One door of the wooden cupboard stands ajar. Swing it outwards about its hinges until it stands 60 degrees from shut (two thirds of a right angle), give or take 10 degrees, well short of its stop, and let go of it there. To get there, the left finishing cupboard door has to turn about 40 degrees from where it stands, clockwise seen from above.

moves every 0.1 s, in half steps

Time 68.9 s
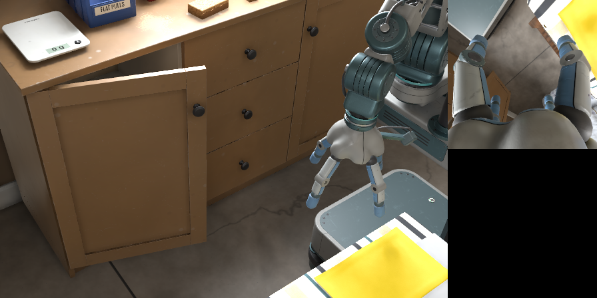C541 R567707456500600500419500441160t500407658i593500658m500593658r407500658e601599504

Rt500501500i499500500m500499500r501500500
R497496506t500512500i488500500m500488500r512500500
R491492514500498500500
R477486532500496503500t500511499i489500499m500489499r511500499
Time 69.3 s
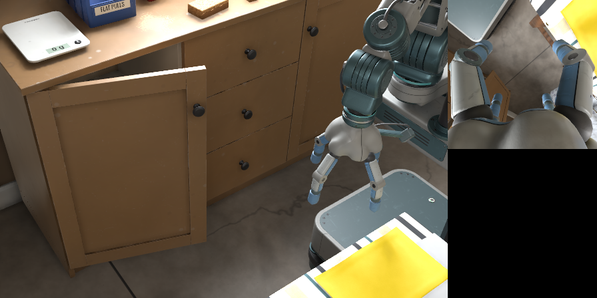C541 R566705458500600500420500441146t500418658i583500658m500583658r417500658e601599505

R464478549500494503500t500510499i490500499m500490499r510500499
R450470567500492503500t500511500i489500500m500489500r511500500
R441466578500492503500t500513500i488500500m500488500r512500500
R437468585500490503500t500513500i488500500m500488500r512500500
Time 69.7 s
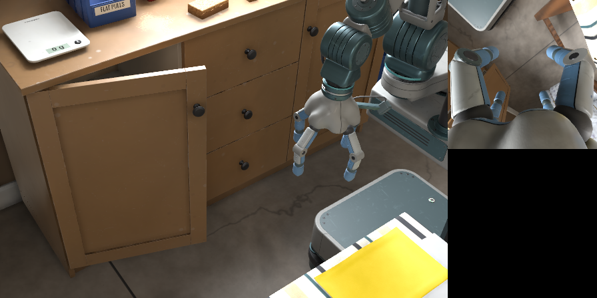C541 R555699472497600499423497436119t500432657i570500658m500570658r430500658e600597515

R435470586501490504500t500512500i488500500m500488500r512500500
R435472586501490504500t500512500i488500500m500488500r512500500
R435474586501492504500t500505500i488500500m500488500r512500500
R434478588501492504500t500505500i495500500m500495500r505500500
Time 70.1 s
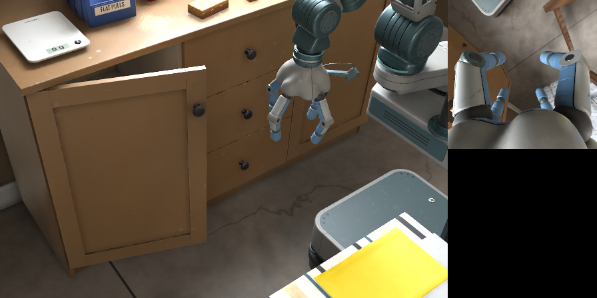C541 R541693491494600499428495431094t500444657i557500658m500557658r443500658e598596526

R435480589501490504500i495500500m500495500r505500500
R435482589500490506500t500508499i490500499m500490499r510500499
R432484589500490506500t500502500i498500500m500498500r502500500
R431488588501490504500t500499500
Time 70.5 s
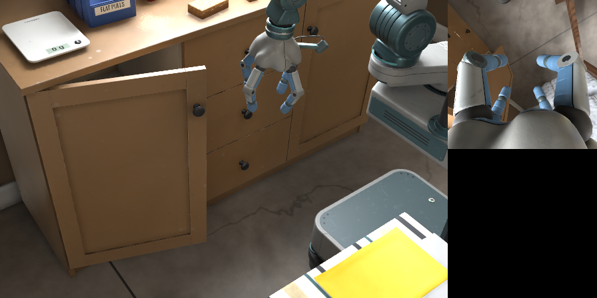C541 R528690507492600498433493426082t500449657i550500657m500550657r450500657e594597535

R432492589501492504500
R432494589500492506500
R432494589500490506500
R432498589500490506500
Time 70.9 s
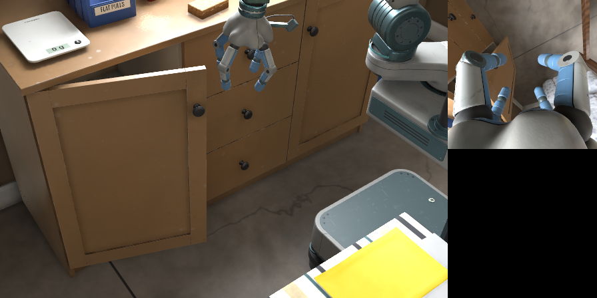C541 R512688528489599498440491420088t500446657i553500658m500553658r447500658e586598542

R432502589500490506500
R431506588500490506500
R431512588501490504500
R433518586500492506500
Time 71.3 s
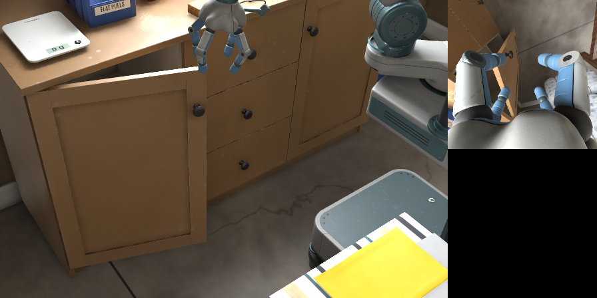C541 R497690547487599497446490416088t500446657i553500658m500553658r447500658e576602550

R433526581500492506500
R442534570500492506500
R454540550498492504500
R469536531
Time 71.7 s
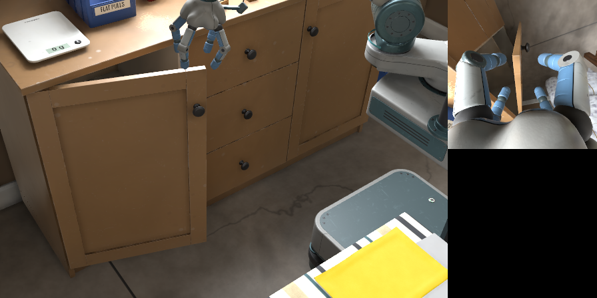C541 R485698560485599495452488413088t500446657i553500658m500553658r447500658e565610559

R482528513500498503500
R493518501
hold
R500500500501500501500
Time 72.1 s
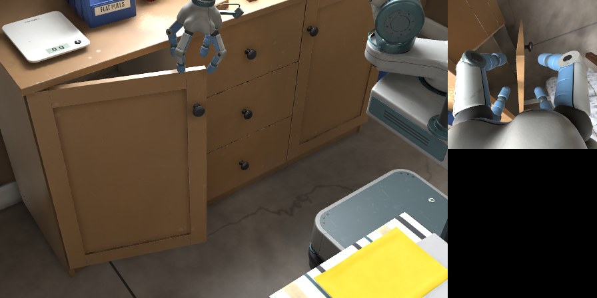C541 R484701561484599495452488413088t500446657i553500658m500553658r447500658e562612560

hold
hold
R500504500
R499512501t500501500i499500500m500499500r501500500
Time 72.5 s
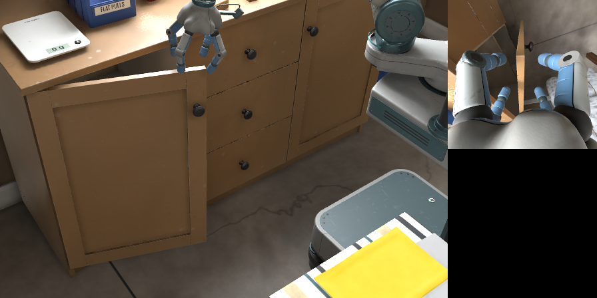C541 R484701561483598495452488413088t500446657i553500658m500553658r447500658e562612560

R496524504t500512500i488500500m500488500r512500500
R494534505
R493540504t500512500i488500500m500488500r512500500
R493538501t500512500i487500500m500487500r513500500
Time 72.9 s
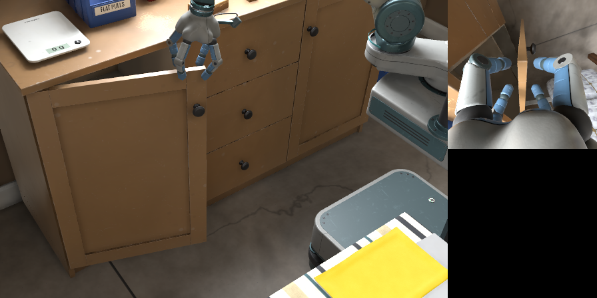C541 R483708562483599495452488413066t500458657i543500658m500543658r457500658e559615560

R496530498t500512500i487500500m500487500r513500500
R497518500t500512500i487500500m500487500r513500500
R500510500t500512500i487500500m500487500r513500500
Rt500505498i492500497m500492497r508500497
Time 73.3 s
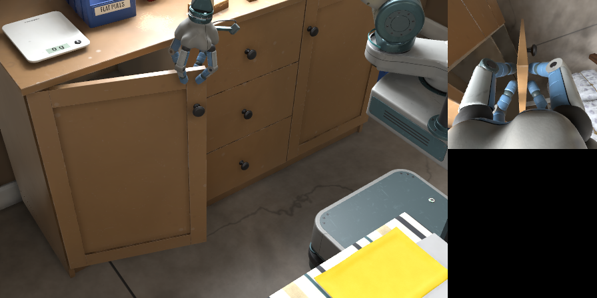C541 R482713562483599495452488413033t500475657i526500658m500526658r474500658e557617560

Rt500515493i477500489m500477489r523500489
Rt500504499i494500498m500494498r506500498
Rt500511496i483500493m500483493r518500492
Rt500520490i469500482m500469482r532500482
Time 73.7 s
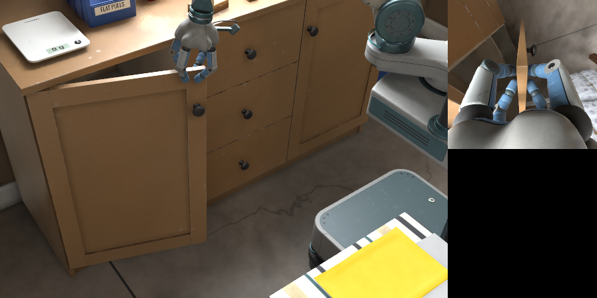C541 R482713562483599495452488413025t500478656i522500656m500522656r478500656e557617560

Rt500527484i460500472m500460472r540500472
R500496500t500524486i464500476m500464476r537500475
Rt500522488i467500478m500467478r534500478
Rt500520489i469500480m500469480r532500480
Rt500519490i470500481m500470481r531500481
Ri471500482m500471482r530500482
Rt500518491i472500483m500472483r529500483
R502496493500502500500
R505496482500506500500
R510496464500510500500i473500484m500472484r528500483e507486469
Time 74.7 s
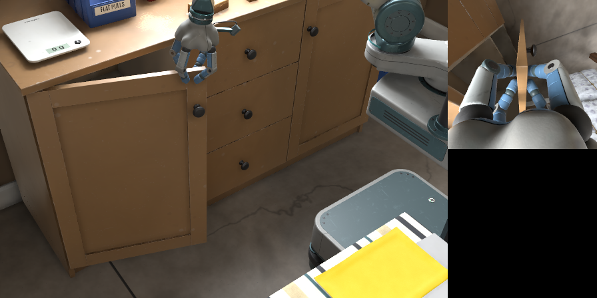C541 R482713560483599495451488414024t500478656i521500656m500521656r478500656e558616559

R512496448500514500500
R514496430500518500500
R513496417501524501500
R511496408500526500500t500517491m500473484r527499484
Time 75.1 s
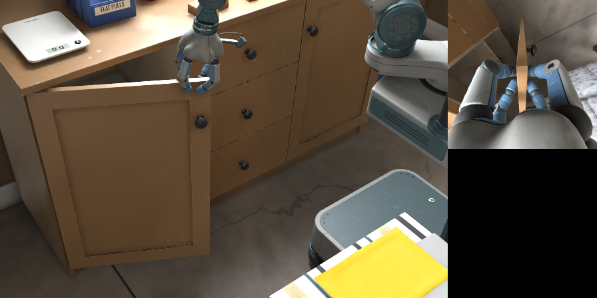C541 R485713549483598497442488420024t500478656i521500656m500521656r478500656e560613550

R507496404500526500500
R503496405500526500500
R497496402500526500500
R491496405500526500500
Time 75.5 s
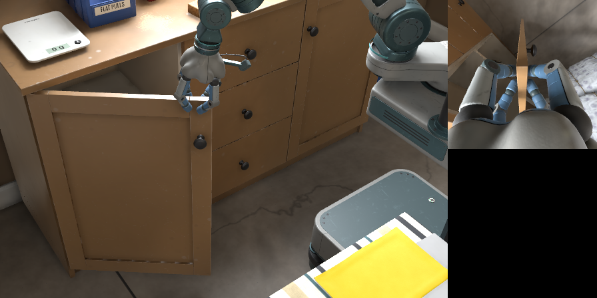C541 R486713529483599501428488432024t500478656i521500656m500521656r478500656e560613536

R487496406501526501500
R483496407501526501500
R478496408499526501500
R475496414499526501500
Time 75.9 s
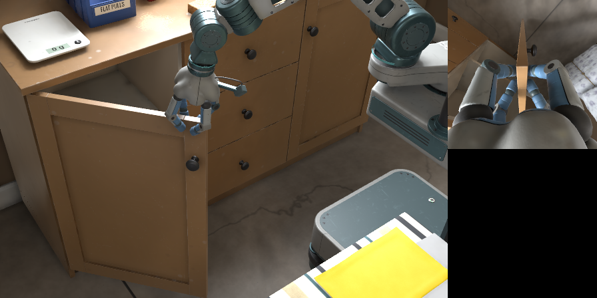C541 R484713507484599504415488449024t500478656i521500656m500521656r478500656e557618523

R474496424500522500500
R476496438501518501500
R479496454500514503500i473499484r528499483
R486496470499510501500i473499484r528499483
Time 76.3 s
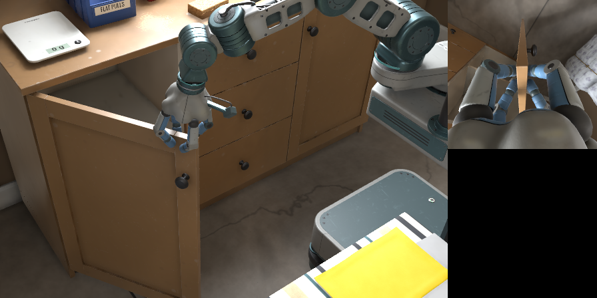C541 R479713493484598507409488461024t500478656i521500656m500521656r478500656e554627513

R489496483500506500500i473499484r528499483
R495496494i473499484r528499483
Ri473499484r528499483
Ri473499484m499473484r528499483
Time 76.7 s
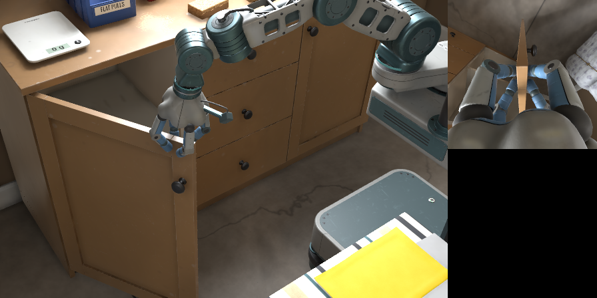C541 R478713491484599507408488464024t500478656i521500656m500521656r478500656e553630510

Ri473499484m499473484r528499483
Rt500512495i481499490m500480490r520499490
Rt500504499i494500498m500494498r506500498
R497492503t500499500i501500500m500501500r499500500
R500486503t500497500i503500500m500503500r497500500
R501474501t500495499i506500499m500506499r494500499
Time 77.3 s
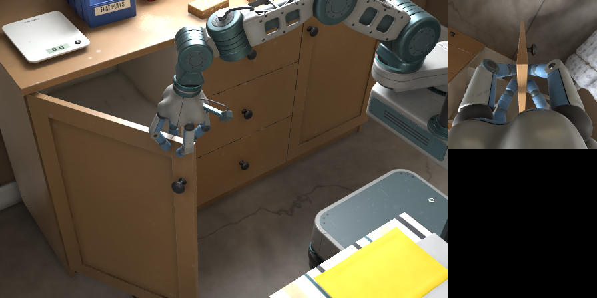C541 R478711491484598507408488464031t500475656i525500657m500525657r475500657e553629510

R508456500t500480500i520500499m500520499r480500499
R514440498500500500500t500470501i529500500m500530500r470500500
R527424500t500478501i522500501m500523501r478500501
R542416505t500491501m500512501
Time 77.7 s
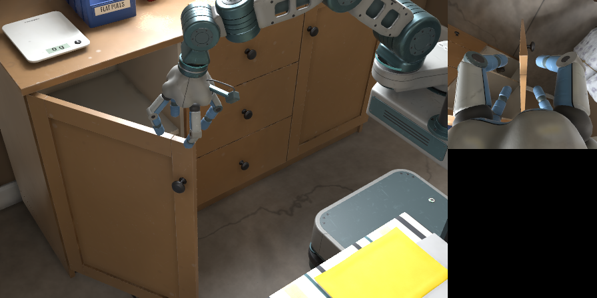C541 R482697491484598507408487463083t500448657i550500657m500550657r450500657e558623511

R558422512
R569434519i501500500
R568452521
R559470519
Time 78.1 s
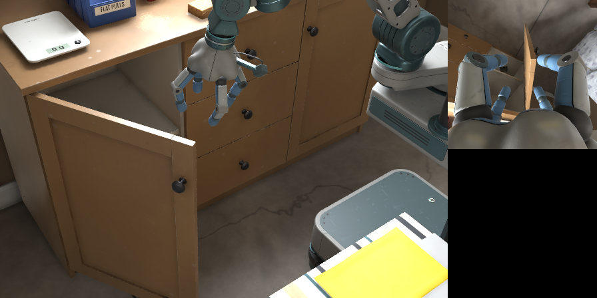C541 R495684494483598507408487463084t500449658i552500657m500552658r448500658e570609516

R542484513
R527492508
R513496505
hold
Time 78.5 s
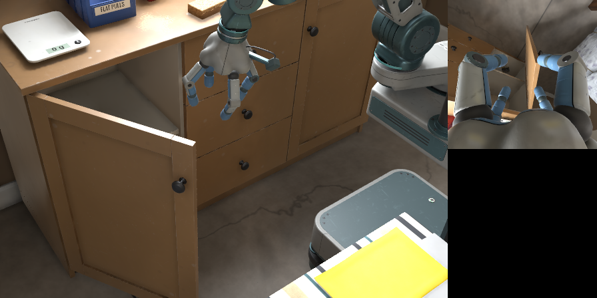C541 R500683496483598507408487464084t500449658i552500657m500552658r448500658e575605519

hold
hold
hold
hold
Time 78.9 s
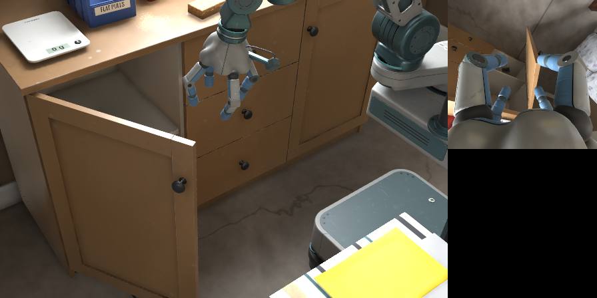C541 R500683496484598507408488464084t500449658i552500657m500552658r448500658e575605519

hold
hold
hold
hold
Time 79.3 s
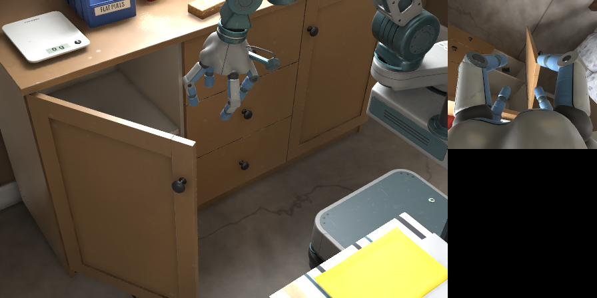C541 R500683496484598507408488464084t500449658i552500657m500552658r448500658e575605519

done
